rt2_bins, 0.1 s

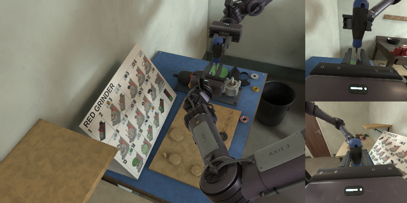R 451 -142 288, 0 100 -5, 100 0 0, 33. L 451 -133 214, -1 -100 0, -100 1 0, 26. Base. Camera 268 607 898, 36 -55 -75, -90 -43 -12

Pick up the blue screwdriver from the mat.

0 128 128 128 128 128 128 254 128 125 128 128 128 128 195 128 128 128
